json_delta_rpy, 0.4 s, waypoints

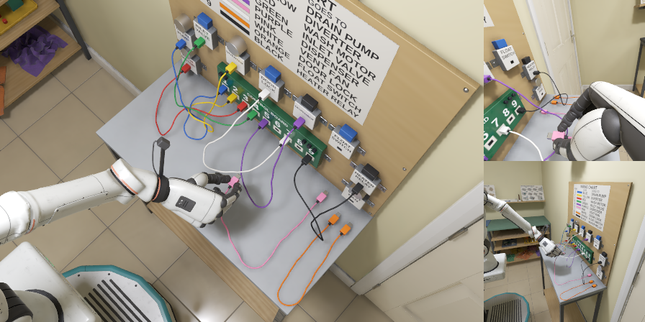R 646 -126 161, 71 1 -70, 0 -100 -1, 3, tips 21 48 177, 24 81 179, 9 64 89, -14 60 80, -31 60 72. Base. Camera 362 -459 1368, 27 27 -92, 69 -72 -1

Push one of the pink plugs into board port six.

{"arm": {"position": {"x": 114.1, "y": 31.8, "z": -25.7}, "rotation": {"roll": 0.6, "pitch": 0.3, "yaw": 0.0}, "grip": 0.00, "thumb": {"thumb_x": 2.7, "thumb_y": 19.7, "thumb_z": -5.9}, "index": {"index_x": 2.3, "index_y": -19.8, "index_z": -7.2}, "middle": {"middle_x": 0.0, "middle_y": 0.0, "middle_z": -0.1}, "ring": {"ring_x": -0.2, "ring_y": 0.3, "ring_z": -0.1}, "little": {"little_x": 0.5, "little_y": 0.0, "little_z": -0.1}}, "base": {"forward": 0.0, "left": 0.1, "turn_left": 0.0}}
